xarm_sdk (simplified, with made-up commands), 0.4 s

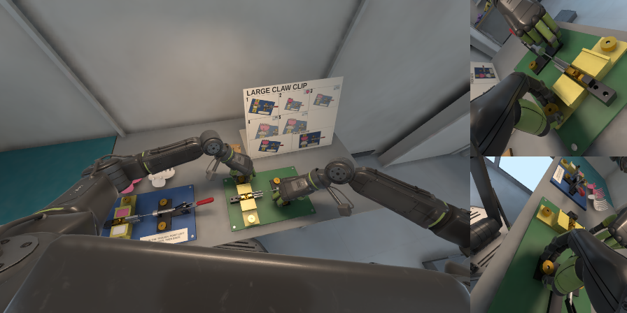R 293 -164 34, -1 1 -100, -18 98 1, 24, tips 6 27 123, 25 63 124, 6 69 125, -10 43 56, -22 42 51. L 375 4 33, 0 1 -100, 4 100 0, 19, tips 25 -31 123, 24 -63 124, 5 -67 125, -10 -43 56, -22 -42 51. Base. Head 5 56. Camera 92 5 612, 56 5 -83, 9 -100 0
right.set_servo_cartesian([293.3, -164.3, 34.1, 179.7, -0.3, -169.7])
right.set_gripper_position(211)
right.move_thumb(5.9, 27.2, 123.1)
right.move_index(24.5, 63.4, 124.2)
right.move_middle(6.0, 68.7, 125.1)
right.move_ring(-9.9, 43.3, 55.8)
right.move_little(-21.8, 41.8, 51.1)
left.set_servo_cartesian([374.9, 3.9, 32.8, 179.7, -0.2, 177.7])
left.set_gripper_position(168)
left.move_thumb(25.3, -31.5, 123.1)
left.move_index(23.6, -63.5, 124.3)
left.move_middle(5.2, -67.4, 125.0)
left.move_ring(-10.0, -43.3, 55.9)
left.move_little(-21.8, -41.6, 51.1)
base.move(0.0, 0.0, 0.0)
head.move(4.9, 56.1)

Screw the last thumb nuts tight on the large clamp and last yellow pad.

right.set_servo_cartesian([293.6, -164.4, 33.8, 179.7, -0.2, -169.6])
right.set_gripper_position(288)
right.move_thumb(14.2, 23.0, 124.2)
right.move_index(24.1, 70.1, 125.2)
right.move_middle(6.7, 70.4, 125.2)
right.move_ring(-9.8, 41.1, 63.0)
right.move_little(-21.6, 39.3, 56.5)
left.set_servo_cartesian([376.5, 4.2, 33.0, 179.6, 0.0, 183.8])
left.set_gripper_position(299)
left.move_thumb(14.0, -22.5, 123.9)
left.move_index(23.5, -70.5, 125.1)
left.move_middle(6.2, -70.4, 125.0)
left.move_ring(-9.9, -40.8, 63.0)
left.move_little(-21.3, -40.0, 55.7)
